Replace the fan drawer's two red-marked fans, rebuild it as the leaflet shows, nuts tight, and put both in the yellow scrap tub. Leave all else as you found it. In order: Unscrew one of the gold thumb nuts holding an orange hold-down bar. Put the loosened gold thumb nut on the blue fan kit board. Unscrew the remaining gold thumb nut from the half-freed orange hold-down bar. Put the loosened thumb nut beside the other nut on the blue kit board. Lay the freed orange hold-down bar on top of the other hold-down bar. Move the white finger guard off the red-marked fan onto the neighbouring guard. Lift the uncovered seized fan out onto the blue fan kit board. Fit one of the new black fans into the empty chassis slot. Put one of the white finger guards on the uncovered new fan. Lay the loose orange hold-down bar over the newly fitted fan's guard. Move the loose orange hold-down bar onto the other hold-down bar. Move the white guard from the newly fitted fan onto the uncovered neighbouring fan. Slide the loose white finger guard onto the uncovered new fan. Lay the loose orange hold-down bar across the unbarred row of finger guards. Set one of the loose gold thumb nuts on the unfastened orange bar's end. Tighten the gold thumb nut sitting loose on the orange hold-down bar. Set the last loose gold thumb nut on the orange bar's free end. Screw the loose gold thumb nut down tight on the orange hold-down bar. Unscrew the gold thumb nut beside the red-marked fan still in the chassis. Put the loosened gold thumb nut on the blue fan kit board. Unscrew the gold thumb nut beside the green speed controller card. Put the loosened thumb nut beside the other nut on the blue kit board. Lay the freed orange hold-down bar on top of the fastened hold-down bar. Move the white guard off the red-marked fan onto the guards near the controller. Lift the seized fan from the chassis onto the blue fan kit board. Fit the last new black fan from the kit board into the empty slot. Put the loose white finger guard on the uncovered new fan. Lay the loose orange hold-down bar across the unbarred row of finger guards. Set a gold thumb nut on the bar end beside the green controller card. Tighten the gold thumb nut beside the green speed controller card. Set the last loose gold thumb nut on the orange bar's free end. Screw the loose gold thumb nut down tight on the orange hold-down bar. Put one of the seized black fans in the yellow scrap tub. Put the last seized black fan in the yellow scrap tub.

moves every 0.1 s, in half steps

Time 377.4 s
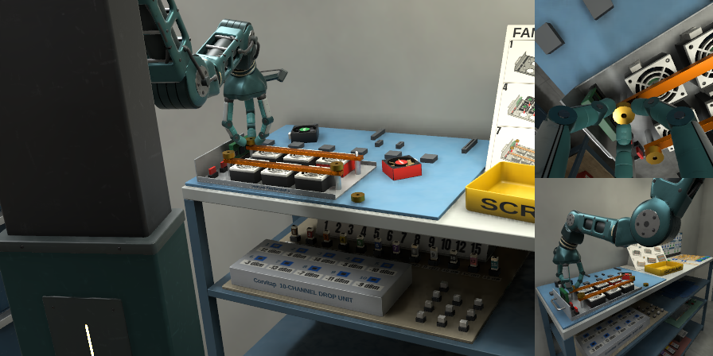C521 R479627647500600500494500400023t500480653i516509653m483510653e455575568

R499502498498444501500t500508497i491495495m507496496
R500502500498404501500t500512495i487492493m511494494
R501500502500384500500t500512495i487492493
R500500500501378502500t500513494i486491492m511493494
R500500500501376502500t500513494i485491491m513492493
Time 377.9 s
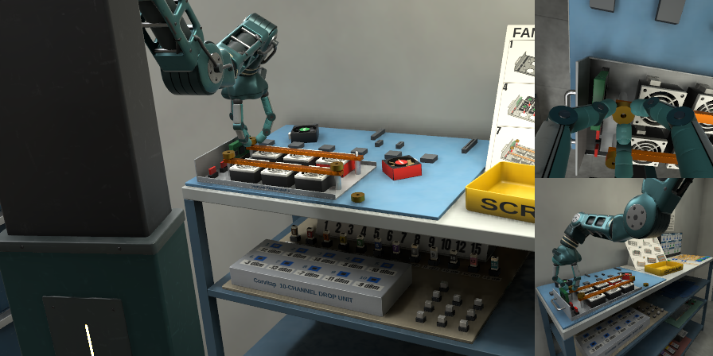C521 R479627647501600499568499427020t500481652i515509652m484509652e462570575

R500500500501376502500t500514494i484490491
R501498502500376500500i484490491
R501498502500376500500i484490491m514492493
R500500500501376497500
R500500500502378496500
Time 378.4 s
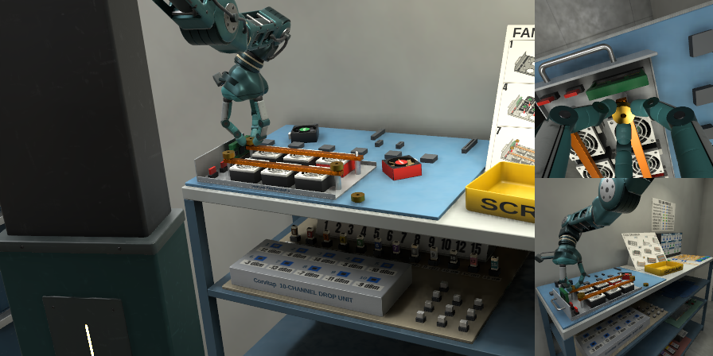C521 R479627647501600501598499518019t500482653i515509652m484509652e470552594

R499498498506378494500
R499498498508376493500
R499500498503376493500e467474527
R500500500499376494500
R500500500493376497500i484489490
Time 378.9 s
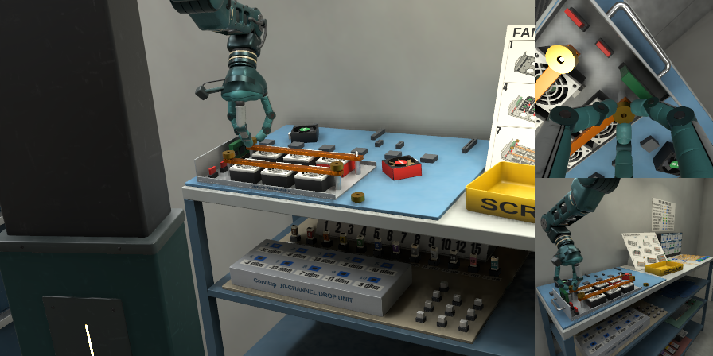C521 R479627647501600506515494599019t500482652i515509652m484509652e464541604

R498500501489380497500i484489490m514492492
R500500500492394498500i484489490
R500500500495410499500i484489490
R499500498497418499500i484489491
R499500498499406498500t500511494i487490492m511493494
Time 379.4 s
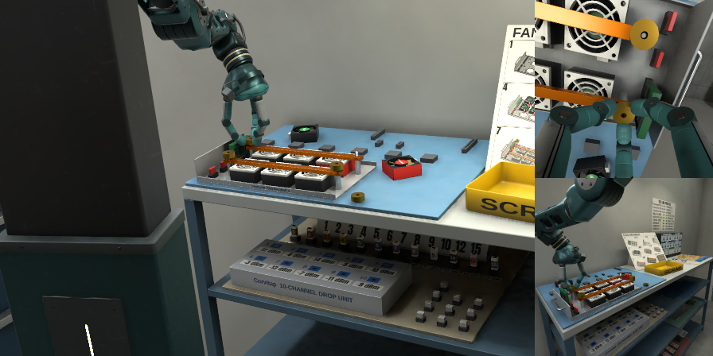C521 R479627647500600500431500572019t500482653i515509652m484509652e455553597

R499500498500388500500t500510495i488491493m509494495
R499500498500378500500t500512495i486490492m511493494
R501500497500376500500t500513494i485489491m513492493
R501500497500378500500t500514494i484489491
R501500497501378502500i485489490
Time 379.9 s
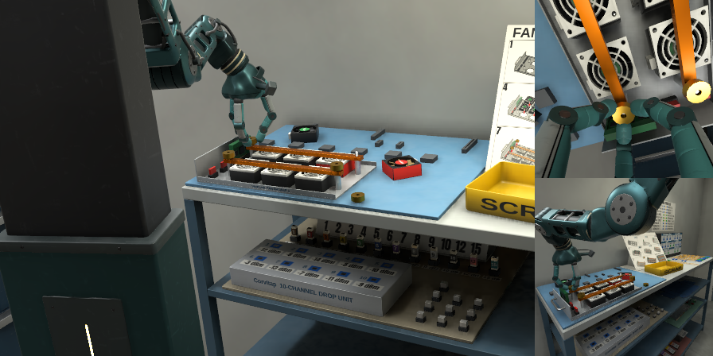C521 R479627647500600499403500475019t500482652i515509652m484509652e450570578

R501500497501380502500i485489490
R501500497503386501500i485489490
R502500499503420501500i485489491
R503500501503464501500i485489491m514492492
Ri485489491
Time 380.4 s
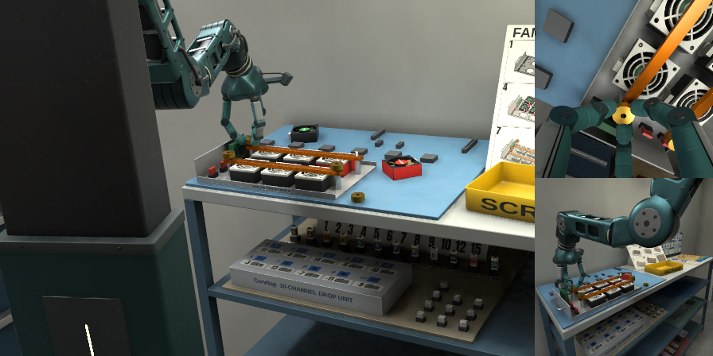C521 R479627647501600500450500413019t500482652i515509652m484509652e452575568

Ri485489491
Rt500512494i486490492m512492493
R500500500498502501500t500506498i494495497m506496498
R500500500498504501500t500499500i501500500m500500501
R500498500498506501500t500499500m499500500
R500496500498510501500t500498500i501501500m499501500
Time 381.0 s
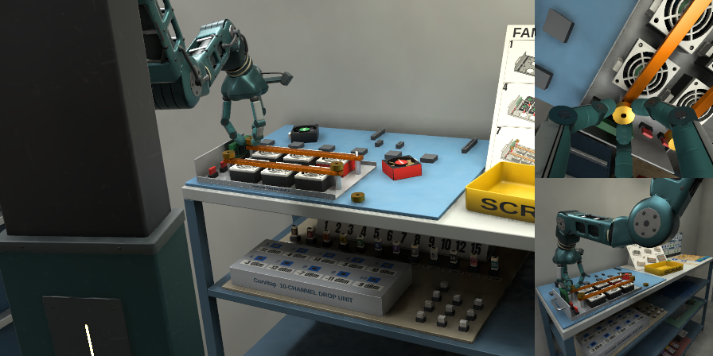C521 R479627647501600500449500414023t500480653i517510653m483510653e452575568

R500492500498540501500t500498499i501501499m498501499
R500492500500582500500t500497499i503502499m497502499
R498494501500608500500t500496500i504502500m496502500
R498496501500614500500t500497500m498501500
R499498503500614500500
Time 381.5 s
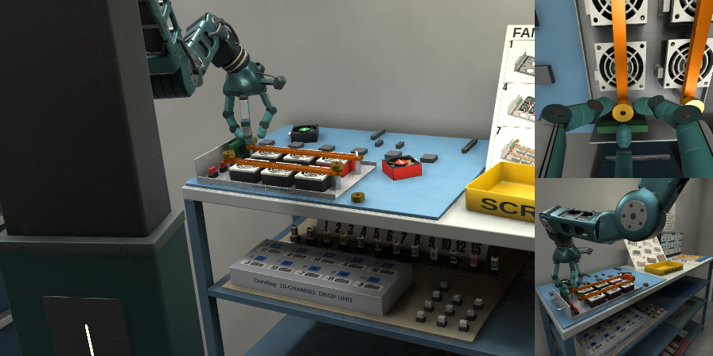C521 R479625647499600500406499467031t500476652i520511652m479512652e450571576

R499500503499616498500i502501500m499500500
R499500503499616498500
R501498502500614500500
R502498499500612500500
R500500500500608500500
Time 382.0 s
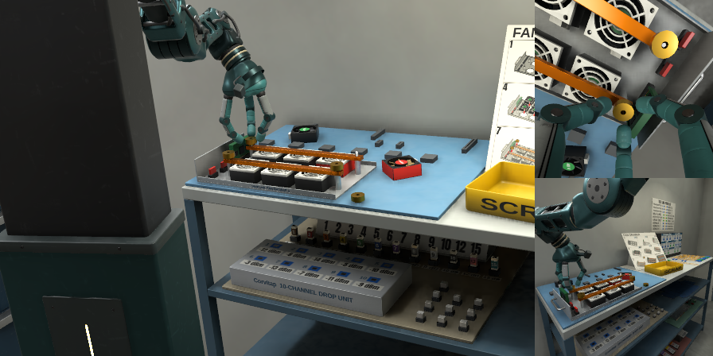C521 R479625647500600500424499565033t500475652i522513652m479512652e454556594

R500500500502606499500
R502498499507610500500
R501498497508614502500
R502500496507616503500
R502500499504614502500
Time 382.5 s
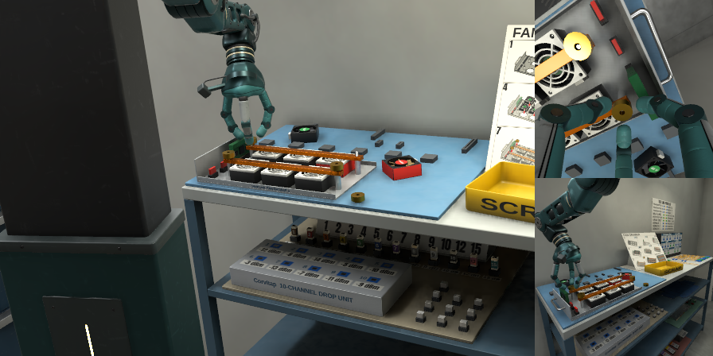C521 R479625647502600505514495599033t500475652i522513652m478512652e463542603

R502502499500614504500
R500500500497616507500
R500500500492616507500
R502500499494614506500
R502500499498612504500
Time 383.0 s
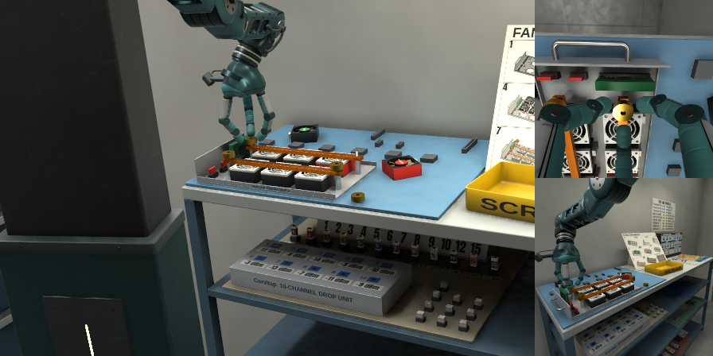C521 R479625647501600500588499548033t500475652i522513652m478512652e470549596

R499502498501610502500
R499500498500612500500
R498500497500614500500
R499500498500616500500
R499500498500616500500
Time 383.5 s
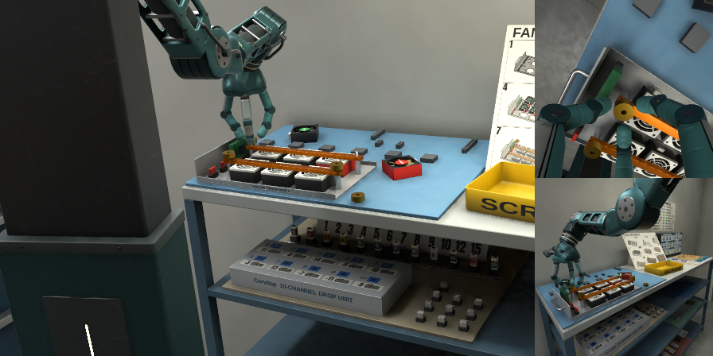C521 R479625647500600499581499441033t500475652i522513652m478512652e464567578

R500500500502614499500
R499504498502614499500
R497510499500614500500
R498512501502594499500
R498506504502550499500
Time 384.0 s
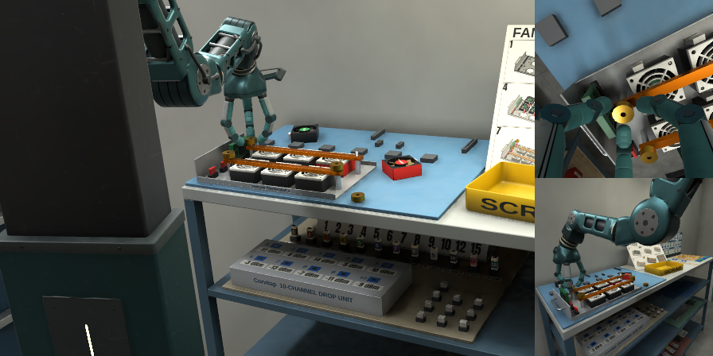C521 R479627647500600499502499400033t500475652i522513652m478512652e455575568

R498502501
R500500500500502500500
hold
hold
R500502500500498500500t500505500i496498500m503498500
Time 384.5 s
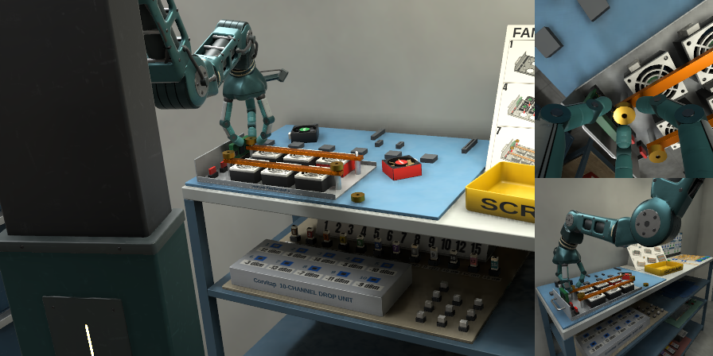C521 R479627647500600500489500401033t500475652i522513652m478512652e455575568

R502502499500496500500
R502500499498496501500m503498500
R502500499498494501500t500505500i496498500m504498500
R500500500500492500500i496498500
R500500500500484500500t500499500i496498500m504498500
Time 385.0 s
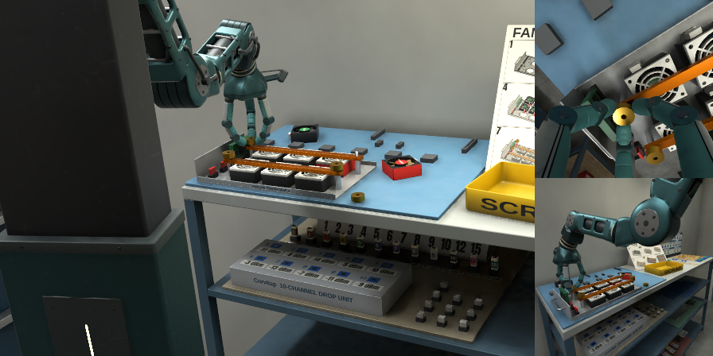C521 R479627647500600500493500400023t500481653i517510652m482510652e455575568

R499500498500448500500t500502499i498499499m502499499
R499502498500408500500t500508497i492495496m508495496
R500500500500384500500t500514494i487492493m513492493
R500500500498378501500t500515493i485491491m515491492
R502500499498376501500
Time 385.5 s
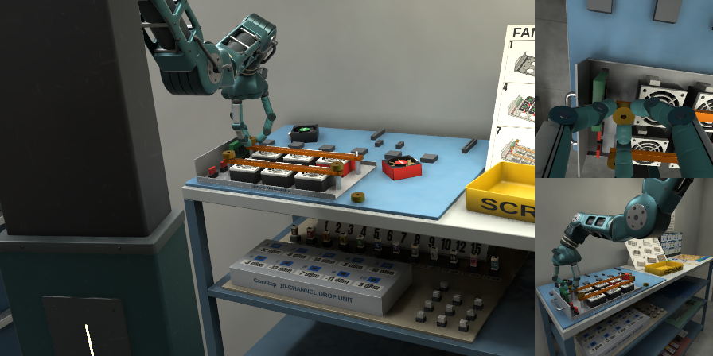C521 R479627647501600499566499425020t500482652i515509652m484509652e462570574

R502500499501376502500m514491492
R502498499501376502500i487492492m514491492
R502498499500376500500
R502498499499380498500
R502498499502386496500
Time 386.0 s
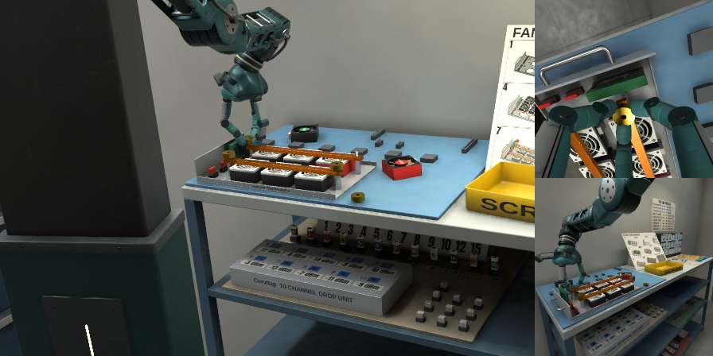C521 R479627647501600500597499525019t500482652i515509651m484509652e470552593

R502498499506384494500
R502498499508380493500
R502498499505376492500e472460535
R501498502500374493500e463488520
R501498502495376496500i486491492m514491492e463494515
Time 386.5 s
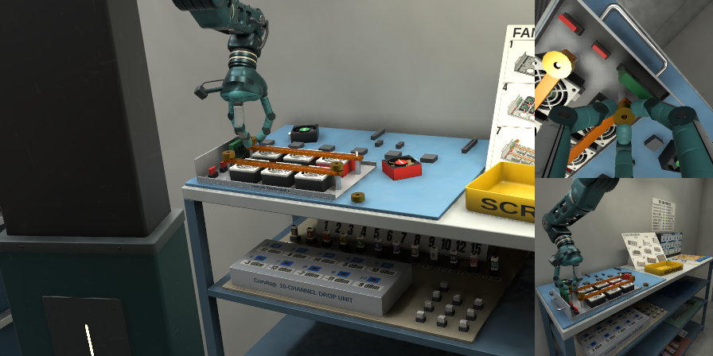C521 R479627647502600506522494597019t500482652i515509651m484509652e464540604

R502498503492378498500i486491492m514491492e462512507
R502500503490392499500i486491492m514490492
R501500502493412497500i486491492m513490492
R501498502499426498500i486491492m513490492
R501500502500424500500i487490492m513490492
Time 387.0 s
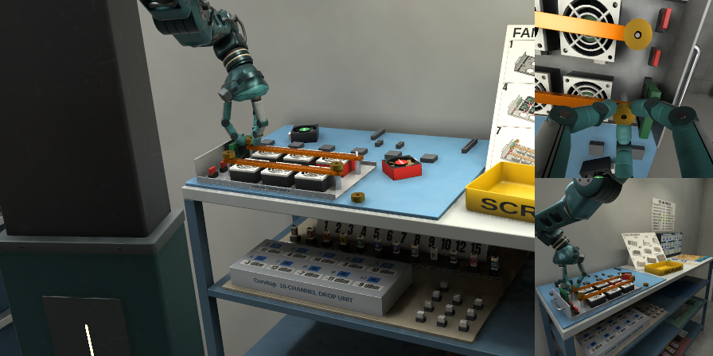C521 R479627647500600500437500578019t500482652i515509651m484509652e456551599

R501500502500404500500i487490492m513490492
R500500500500386500500i487490492m513490492
R500500500502378499500i486490492m513490492
R500500500500376500500i487490493m513490493
R500500500500376500500i487490493m513490493
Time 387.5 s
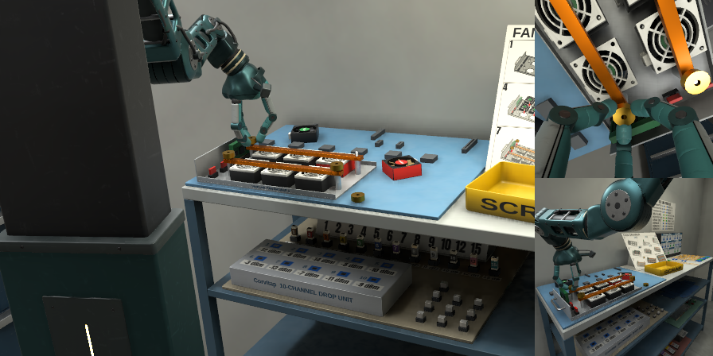C521 R479627647500600499401500489019t500482652i515509651m484509651e451568581

R500500500500378500500i487490493m513490493
R499500498501382502500i487490492m513490492
R500500500503392501500i487490492m513490492
R500500500502432499500i487490492m513490492
R500498500502474499500i487490492m513490492
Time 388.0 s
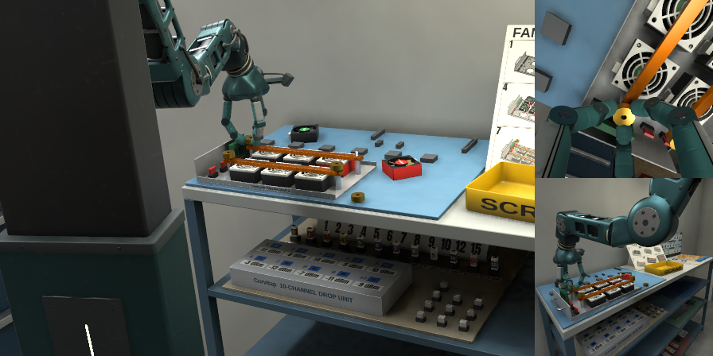C521 R479627647500600500450500414019t500482652i515509652m484509652e452575569

Ri487490493m513489492
Ri487490493m513489492
Rt500510495i490492494m510492494
R500500500500502500500t500503498i497497498m504497498
R500498500500504500500t500499500i501500500m499500500
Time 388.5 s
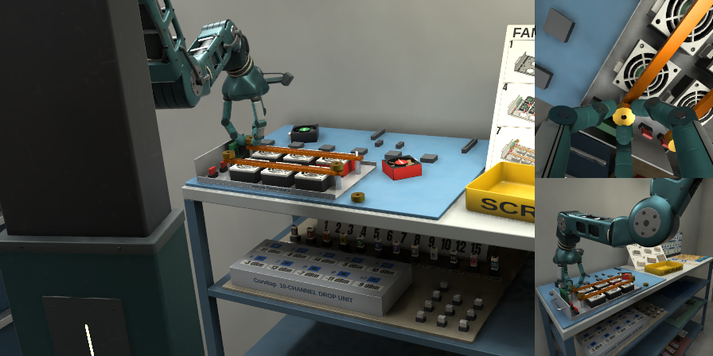C521 R479627647500600500451500413020t500482652i516509652m484509652e452575568

R500496500500506500500t500499500
R500494500500516500500t500499500i501501500m499501500
R500492500498552501500t500498500i502501500m498501500
R499492498498590501500t500496500i503502500m497502500
R498494501499610498500t500497500
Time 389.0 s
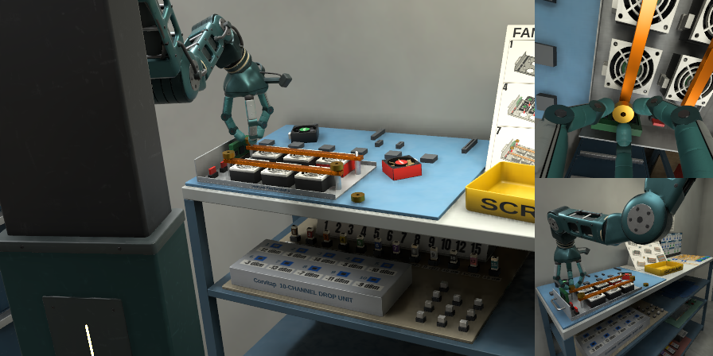C521 R479626647499600500417499444028t500477652i519511652m480511652e451573572

R499498503499616498500t500498500
R499500503499616498500t500499500i502501500
R501500502499616498500t500499500
R501498502500616500500
R501498502500614500500m499500500
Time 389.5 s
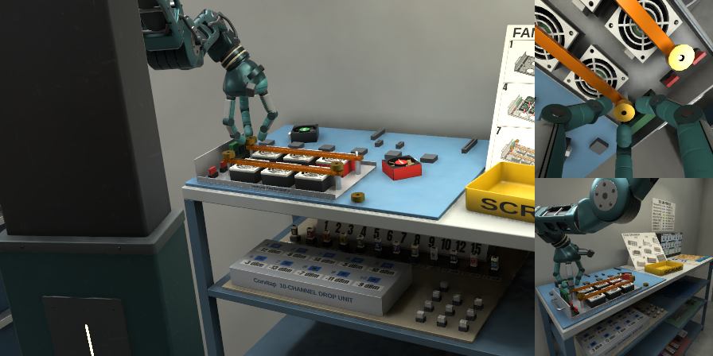C521 R479625647500600500410500544032t500476652i521512652m479512652e452562588

R500500500500608500500
R500500500499602498500
R502500499503604501500
R501498497507610500500
R500500496507614500500
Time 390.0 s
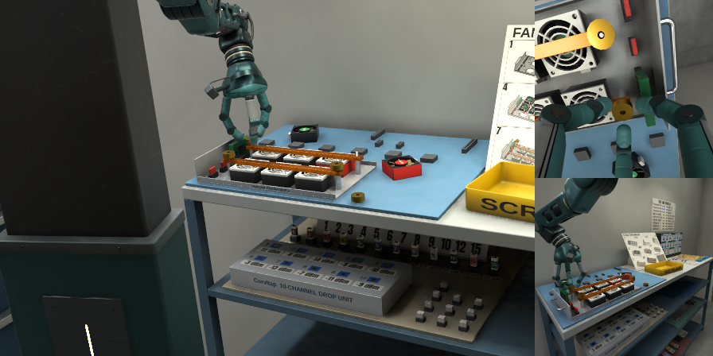C521 R479626647501600503486497599032t500476652i521512652m479512652e460543603

R501500497507616503500e538482501
R502498499504614502500
R502500499499614505500
R501500502496614505500
R503502501494616506500
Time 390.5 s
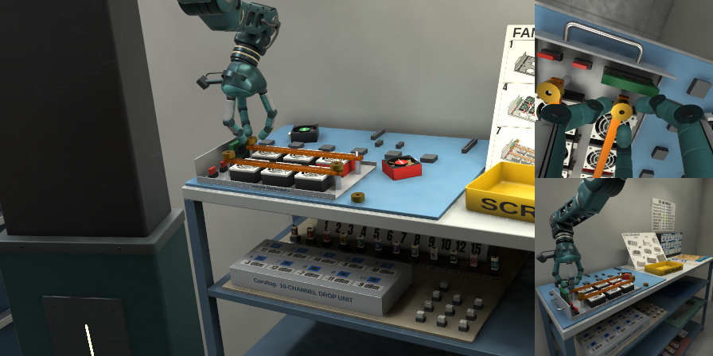C521 R479625648502600502578497562032t500476652i521512652m479512652e469542601

R501502497494614506500
R501500497498610504500
R499500498501610502500
R499500498502612499500
R499500498500616500500
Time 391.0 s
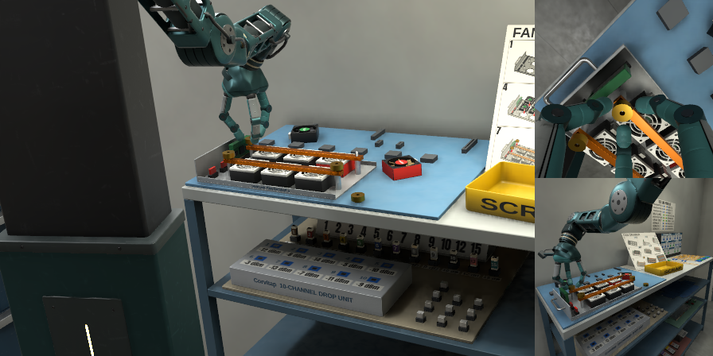C521 R479625647501600499594499466032t500476652i521512652m479512652e467562584

R499500498500616500500
R499500498500614500500
R499500498502614499500
R498504501502616499500
R497510499500614500500
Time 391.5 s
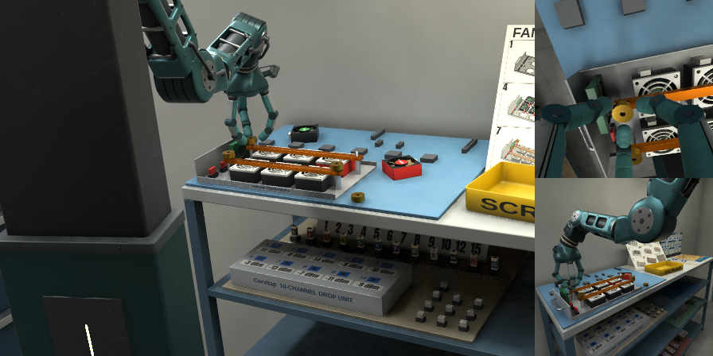C521 R479626647500600499527500404032t500476652i521512652m479512652e458573570

R498510501502586499500
R499506503502542499500
hold
hold
hold
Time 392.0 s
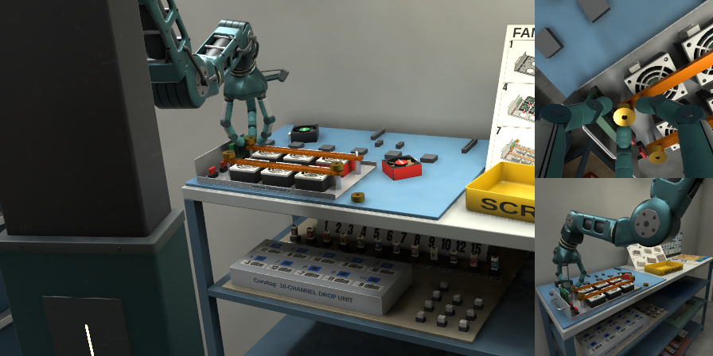C521 R479627647500600500489500401032t500476652i521512652m479512652e455575568

R499500498499498498500t500505500i496498500m504498500
R499500498497496499500
R497500499498494501500t500505500i496498500m504498500
R500500500500494500500t500505500i496498500m504498500
R500502500500494500500t500505500i496498500m504498500
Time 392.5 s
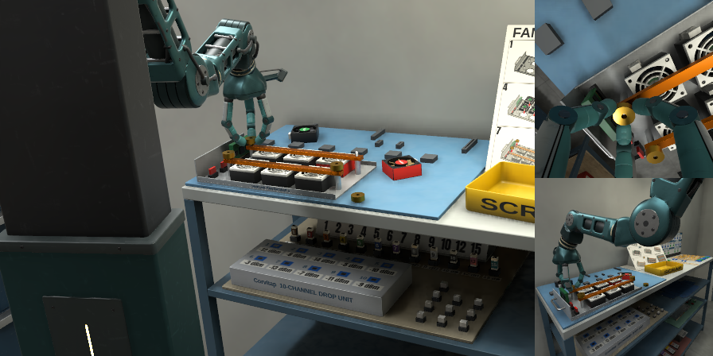C521 R479627647500600499493500400023t500481653i518510652m482510653e455575568

R500500500500484500500t500502499i498499499m503499499
R502502499498448501500t500506496i491495495m509495495
R502502499498408501500t500511494i485492492m514492492
R500500500501384502500t500513493i485491491m515491491
R501500502501378502500t500513494i486492492m514492492
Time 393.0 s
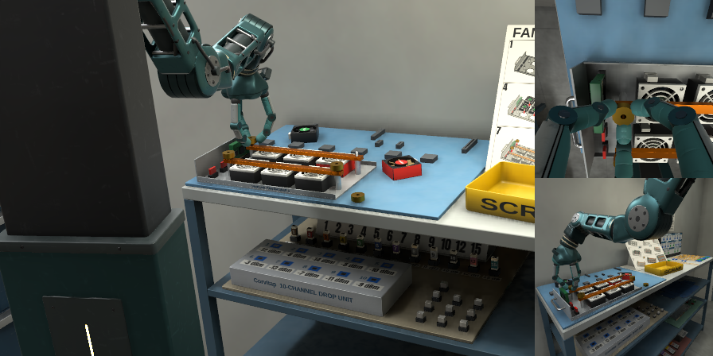C521 R479627647501600499557499418019t500482652i516509651m484509651e460572572

R501500502501376502500
R501498502501376502500
R501498502498376501500
R501500502498376501500
R500498500502380499500
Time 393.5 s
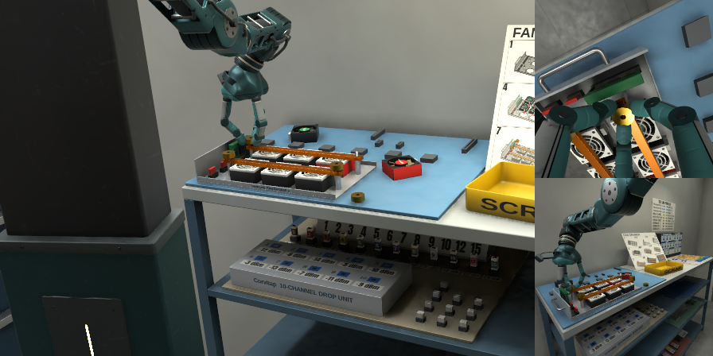C521 R479627647501600499600499505019t500482652i515509651m484509651e469556590

R500498500503384498500
R500498500506384494500e496404570
R500498500508380493500
R500498500505376492500
R500500500500376493500e461504512
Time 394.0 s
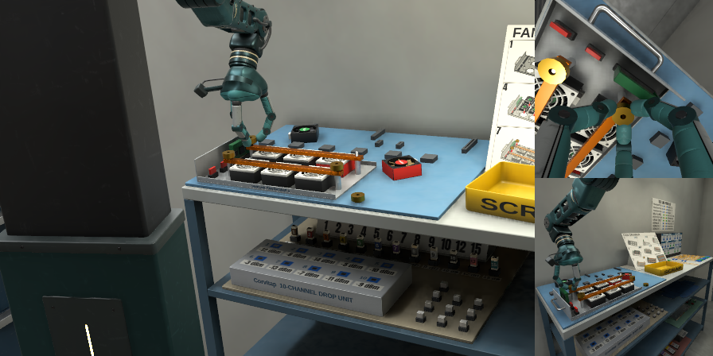C521 R479627647502600506543494590019t500482652i515509651m485509651e467539604

R500500500495376496500
R501500502490376499500i487491493m513491493e460516503
R501500502489388497500i487491493m513491493
R501502502493404497500i487491493m513491493
R500500500497412499500i487491493m513491493
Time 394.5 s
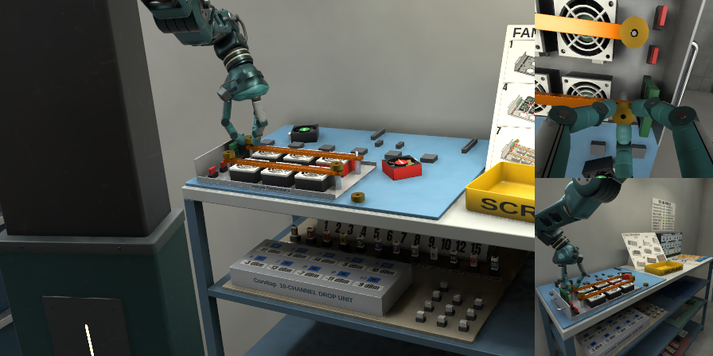C521 R479627647500600500438500579019t500482652i516509651m485509651e457548600

R500500500498402501500i487491493m513491493
R500500500500388500500i487491493m513491493
R500500500500380500500i487491493m512491493
R500500500500376500500i487490493m512491493
R500500500500376500500t500513494i487490493m512490493
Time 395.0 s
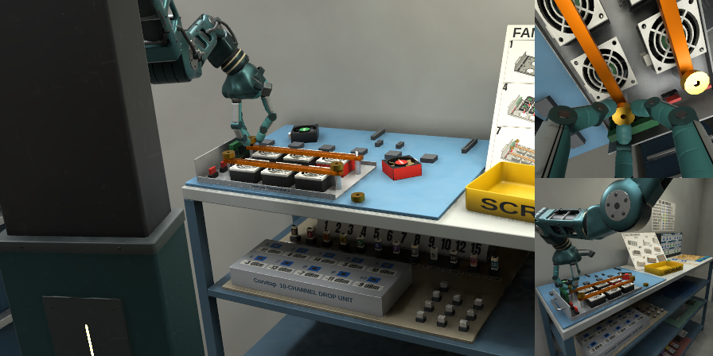C521 R479627647499600499400499498019t500482652i516509651m485509651e451567583

R502500499503378501500i487490493m512490493
R502500499503380501500i488490493m512490493
R502500499500384500500i488490493m512490493
R501498502502416499500i488490493m512490493
R501494502502460499500i488490493m512490493
